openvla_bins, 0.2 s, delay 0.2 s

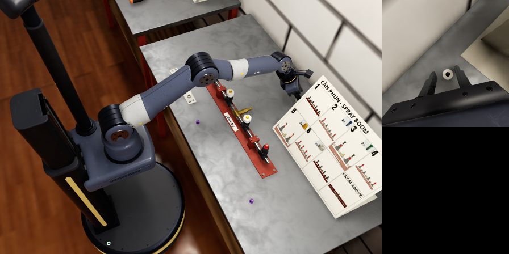R 472 -139 1368, 58 50 65, -12 84 -54, 46. Base. Camera 1130, 0 -54 -84

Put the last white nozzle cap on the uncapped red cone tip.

128 128 129 128 128 128 106 128 128 128
